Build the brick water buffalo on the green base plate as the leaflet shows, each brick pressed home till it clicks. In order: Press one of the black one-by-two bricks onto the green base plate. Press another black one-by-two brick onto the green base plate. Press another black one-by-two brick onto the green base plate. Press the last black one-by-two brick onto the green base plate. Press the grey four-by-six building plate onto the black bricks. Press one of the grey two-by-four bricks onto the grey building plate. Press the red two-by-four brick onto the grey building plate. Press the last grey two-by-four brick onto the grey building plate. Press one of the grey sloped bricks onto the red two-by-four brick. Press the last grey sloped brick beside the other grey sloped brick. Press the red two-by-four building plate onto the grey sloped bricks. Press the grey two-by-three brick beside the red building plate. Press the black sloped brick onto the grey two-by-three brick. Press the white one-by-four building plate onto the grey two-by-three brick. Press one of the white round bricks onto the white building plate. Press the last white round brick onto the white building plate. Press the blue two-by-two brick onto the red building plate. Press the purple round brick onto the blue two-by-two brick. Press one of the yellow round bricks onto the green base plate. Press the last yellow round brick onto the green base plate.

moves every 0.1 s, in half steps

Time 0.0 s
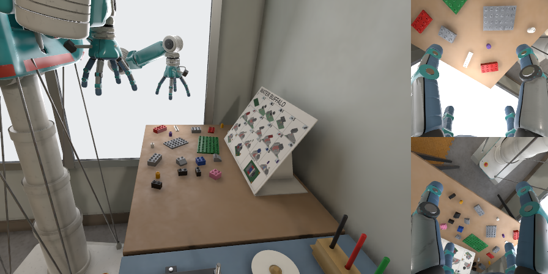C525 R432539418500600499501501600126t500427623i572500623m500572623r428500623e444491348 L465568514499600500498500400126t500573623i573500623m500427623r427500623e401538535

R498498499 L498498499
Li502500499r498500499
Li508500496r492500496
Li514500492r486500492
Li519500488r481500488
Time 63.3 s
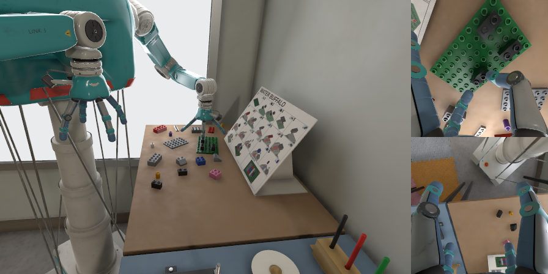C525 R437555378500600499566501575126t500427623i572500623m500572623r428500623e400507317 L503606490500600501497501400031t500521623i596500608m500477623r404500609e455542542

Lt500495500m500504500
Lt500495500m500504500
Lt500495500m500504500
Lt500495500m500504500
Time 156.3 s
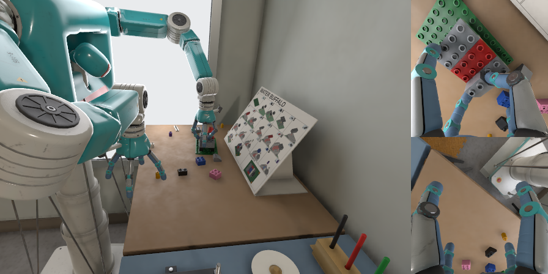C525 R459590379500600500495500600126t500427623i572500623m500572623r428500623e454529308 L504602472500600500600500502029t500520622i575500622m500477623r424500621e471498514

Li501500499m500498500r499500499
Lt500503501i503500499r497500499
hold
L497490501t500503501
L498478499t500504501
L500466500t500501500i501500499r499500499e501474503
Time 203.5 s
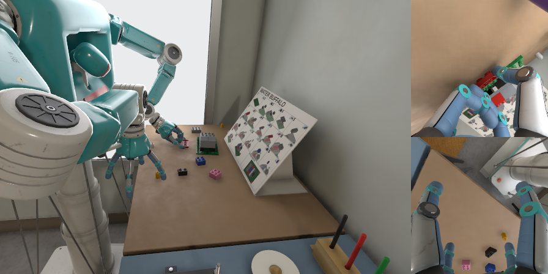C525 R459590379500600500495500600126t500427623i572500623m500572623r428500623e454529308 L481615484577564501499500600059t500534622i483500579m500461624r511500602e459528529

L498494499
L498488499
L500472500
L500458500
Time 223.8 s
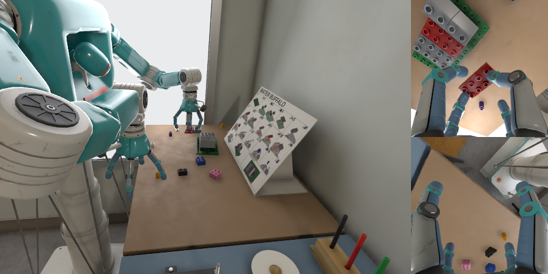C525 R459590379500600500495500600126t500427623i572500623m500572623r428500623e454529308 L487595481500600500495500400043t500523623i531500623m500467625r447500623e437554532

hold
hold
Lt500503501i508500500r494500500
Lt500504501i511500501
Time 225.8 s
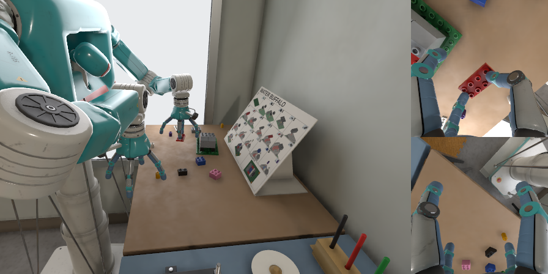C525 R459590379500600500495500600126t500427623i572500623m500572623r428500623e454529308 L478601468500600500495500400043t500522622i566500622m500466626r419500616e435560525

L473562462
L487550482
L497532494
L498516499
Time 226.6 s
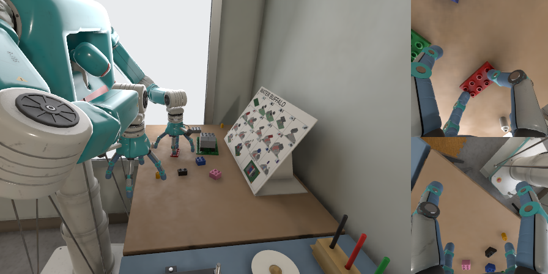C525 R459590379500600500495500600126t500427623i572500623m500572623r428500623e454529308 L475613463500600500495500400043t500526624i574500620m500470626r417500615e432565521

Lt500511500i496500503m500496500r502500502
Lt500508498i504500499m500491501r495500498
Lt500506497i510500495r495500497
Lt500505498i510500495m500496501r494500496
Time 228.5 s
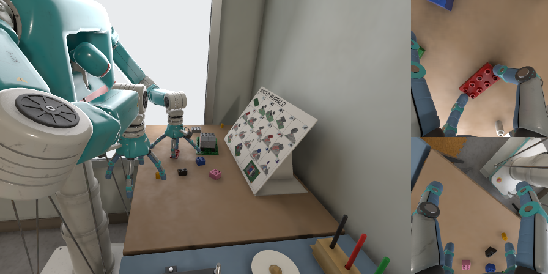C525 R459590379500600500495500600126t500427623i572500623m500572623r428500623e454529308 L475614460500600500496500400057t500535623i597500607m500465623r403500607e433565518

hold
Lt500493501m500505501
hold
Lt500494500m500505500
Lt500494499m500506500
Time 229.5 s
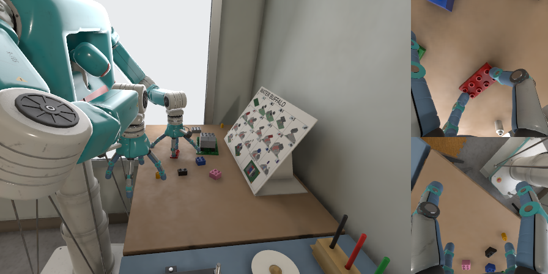C525 R459590379500600500495500600126t500427623i572500623m500572623r428500623e454529308 L475614460500600500496500400048t500528624i597500607m500467625r403500607e433565518

hold
hold
hold
L499480502499506502500
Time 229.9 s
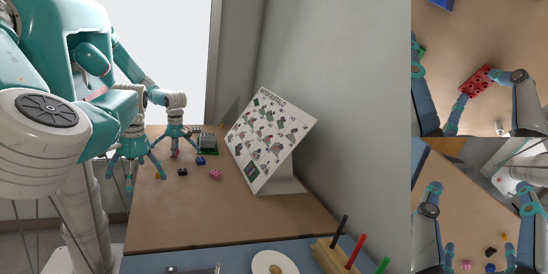C525 R459590379500600500495500600126t500427623i572500623m500572623r428500623e454529308 L475614460500600501496501400048t500526623i597500607m500465625r403500607e433565518

L501456503499512502500
L504434505500528500500
L509424505501544498500
L519430511501552498500e551446528
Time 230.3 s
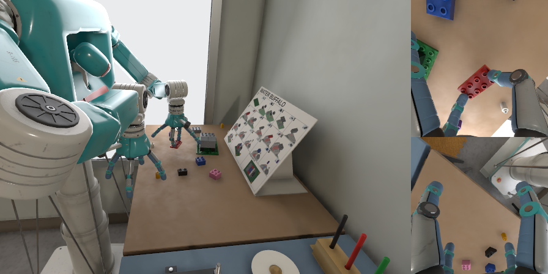C525 R459590379500600500495500600126t500427623i572500623m500572623r428500623e454529308 L475603460500600501481500402048t500525622i597500607m500464626r403500607e438560521

L529444518500556500500e556432536
L539460524500556500500e544440532
L546474528500556500500
L548482529500556500500
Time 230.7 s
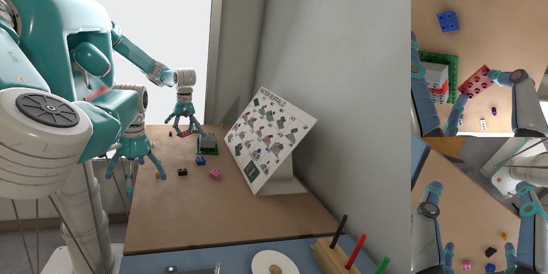C525 R459590379500600500495500600126t500427623i572500623m500572623r428500623e454529308 L483593465500600501442501418048t500525622i597500607m500464626r403500607e448547527

L548482529500556500500
L548482529500556500500
L550482530501556498500
L552482534501556498500
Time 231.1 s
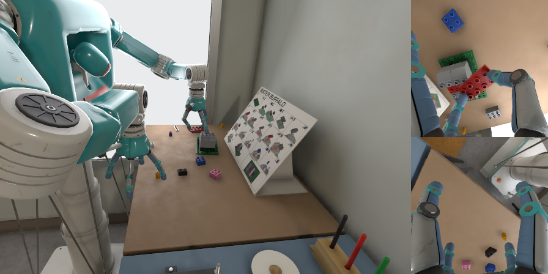C525 R459590379500600500495500600126t500427623i572500623m500572623r428500623e454529308 L495589472501600501411501454048t500525622i597500607m500464626r403500607e453539530

L554482535501556498500
L551494531501550498500
L543510526500540500500
L525522516500528500500
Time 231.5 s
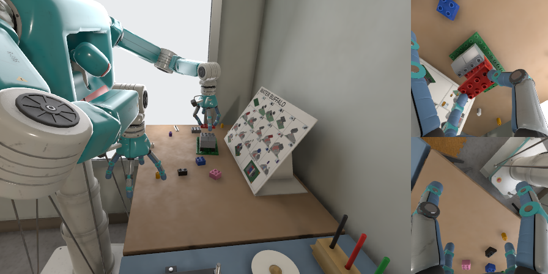C525 R459590379500600500495500600126t500427623i572500623m500572623r428500623e454529308 L507589479501600501401501489048t500525622i597500607m500464626r403500607e456533531

L508528507499518497500
L500518500
L498504499500502500500
hold
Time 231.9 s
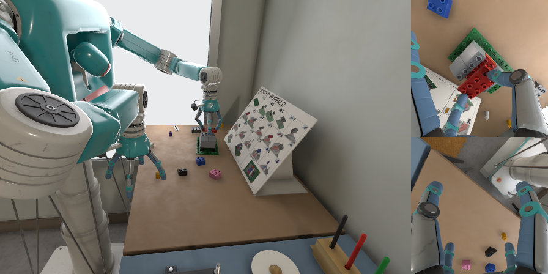C525 R459590379500600500495500600126t500427623i572500623m500572623r428500623e454529308 L508593480501600500400501497048t500525622i597500607m500464626r403500607e455535530

hold
L493504501500500496500
L488512500500500491500
L490516501
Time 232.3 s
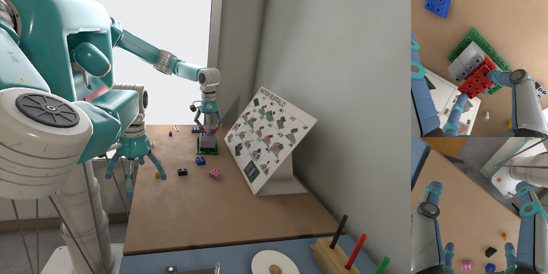C525 R459590379500600500495500600126t500427623i572500623m500572623r428500623e454529308 L507594480505600500400505497048t500525622i597500607m500464626r403500607e454536531

L496514500
L498514499
L498514499
L497508496
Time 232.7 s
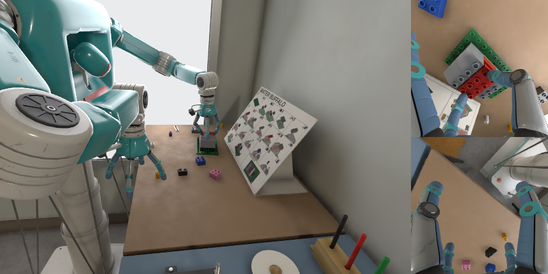C525 R459590379500600500495500600126t500427623i572500623m500572623r428500623e454529308 L507598480505600500400505497048t500525622i597500607m500464626r403500607e453537531

L498502495
L499502497
L498504499
L497504501
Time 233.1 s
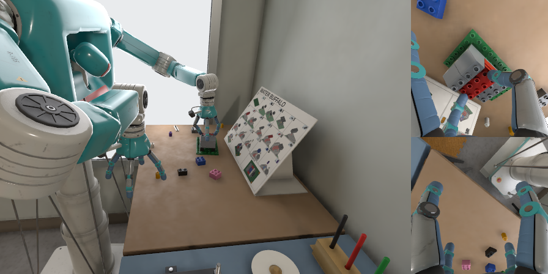C525 R459590379500600500495500600126t500427623i572500623m500572623r428500623e454529308 L506600479505600500400505497048t500525622i597500607m500464626r403500607e453538530

L497502501
L500500500
L500500500
L500504500
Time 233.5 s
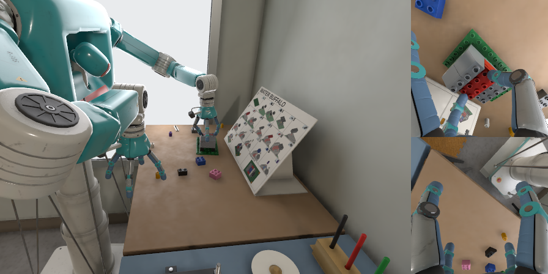C525 R459590379500600500495500600126t500427623i572500623m500572623r428500623e454529308 L507600479505600500400505497048t500525622i597500607m500463626r403500607e453538530

L499508502
L499518502499500502500
L499528502500500504500
L499530502t500506502
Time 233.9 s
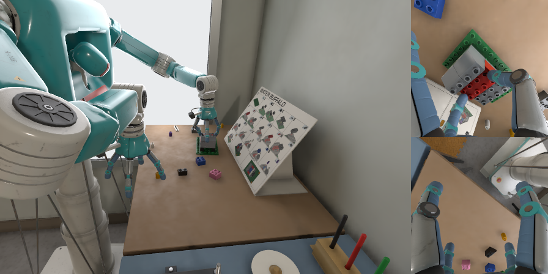C525 R459590379500600500495500600126t500427623i572500623m500572623r428500623e454529308 L507601479505600500400505497048t500525622i597500607m500464625r403500607e453539529

L497526501500500504500
L495526502500500500500t500503502m500508499
L492524502501500494500
L492526502501500494500
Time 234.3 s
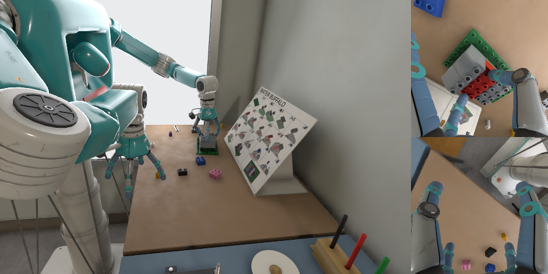C525 R459590379500600500495500600126t500427623i572500623m500572623r428500623e454529308 L507601479506600500400506497049t500527621i597500607m500465625r403500607e453539530

L495524502
L497516501502500501500e500500500
L497508501500500504500
L497500501
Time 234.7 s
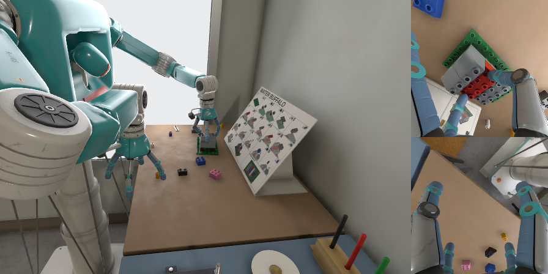C525 R459590379500600500494500600126t500427623i572500623m500572623r428500623e454529308 L507601479505600500400505497049t500526622i597500607m500464625r403500607e453538530

L496496503
L495496502t500502501
hold
Lt500501501
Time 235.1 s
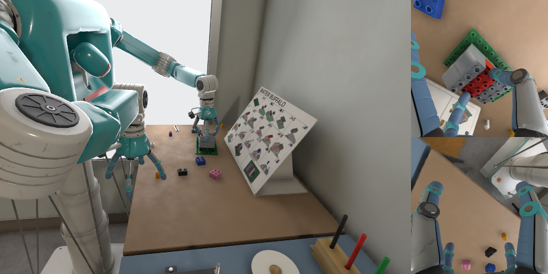C525 R459590379500600500495500600126t500427623i572500623m500572623r428500623e454529308 L506601479505600500400505497045t500528623i597500607m500470624r403500607e453538531

Lt500502501m500503500
Lt500501501m500502500
Lt500501500m500501500
L500498500m500499500
Lt500502500m500497500
Lt500504500m500495500
Lt500505500m500495500
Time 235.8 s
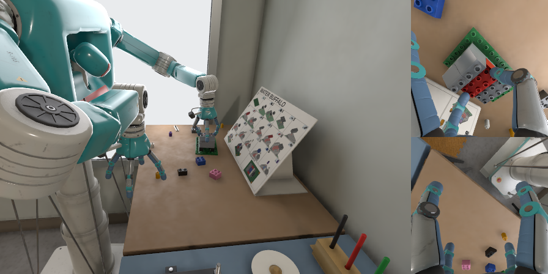C525 R459590379500600500495500600126t500427623i572500623m500572623r428500623e454529308 L507601479505600500400505497050t500531623i597500607m500467624r403500607e453538530

hold
hold
L497494501m500500499
L497476501500498500500m500501499r500500501
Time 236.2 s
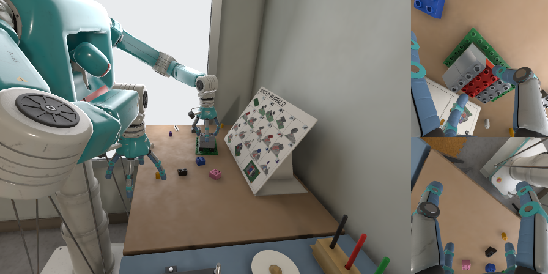C525 R459590379500600500495500600126t500427623i572500623m500572623r428500623e454529308 L506600479505600500400505497055t500534623i597500607m500465624r403500607e453538531

L497460501500492500500i499500501
L499460502500474500500
L499468506501454503500m500501500r501500501
L501478510501446503500
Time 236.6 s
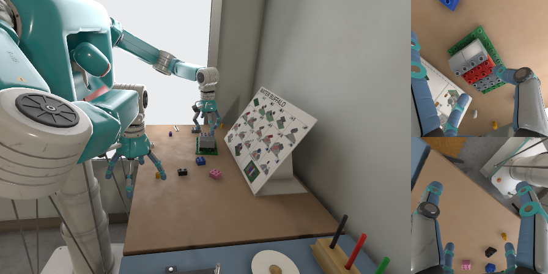C525 R459590379500600500495500600126t500427623i572500623m500572623r428500623e454529308 L506593480504600501404504473054t500534623i596500608m500466624r403500608e454536532

L502486513499444502500
L503490515499444502500
L505490516499444502500
L506492515497444501500
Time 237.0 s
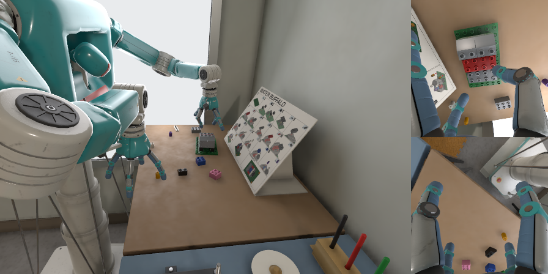C525 R459590379500600500495500600126t500427623i572500623m500572623r428500623e454529308 L508591484502600502424503436054t500534623i596500608m500467624r403500608e453537531

L504492514499444502500
L503492515499446502500e499500502
L505490516497446501500
L506490517497444501500
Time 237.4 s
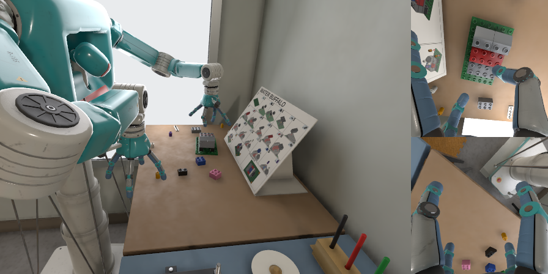C525 R459590379500600500495500600126t500427623i572500623m500572623r428500623e454529308 L509590486501600501452501412054t500534623i596500608m500467624r403500608e452538532

L505494516499444502500
L504506514499446502500
L501514510498452499500
L500510504498472499500
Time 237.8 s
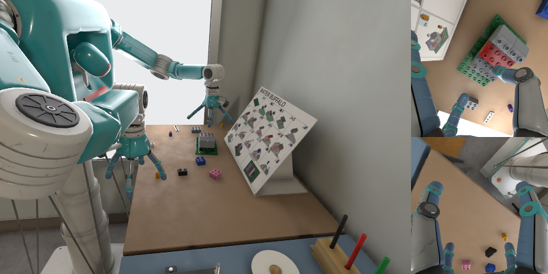C525 R459590379500600500495500600126t500427623i572500623m500572623r428500623e454529308 L510591490500600500490500400054t500534623i596500608m500467624r403500608e451541531

L499502502500490500500
hold
hold
hold
L498496499e492518489
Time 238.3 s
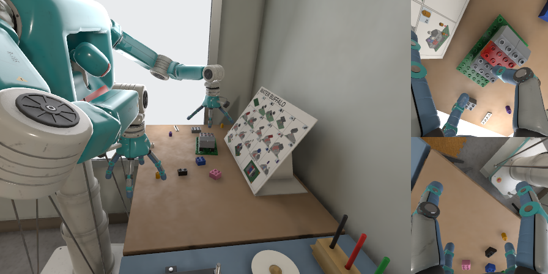C525 R459590379500600500495500600126t500427623i572500623m500572623r428500623e454529308 L510592490500600500495500400054t500534623i596500608m500467624r403500608e451541531

Le485538473
Le484546463
Le483542461
Le485540457
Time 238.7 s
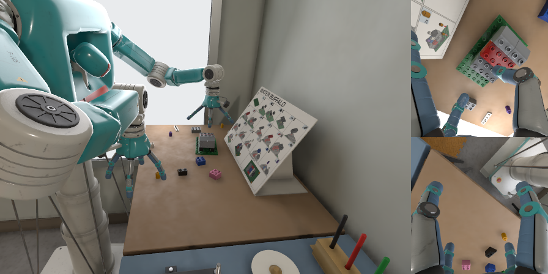C525 R459590379500600500495500600126t500427623i572500623m500572623r428500623e454529308 L510592490500600500494500400054t500534623i596500608m500467624r403500608e448550524

Le486536455
Le487532454
L499498502
hold
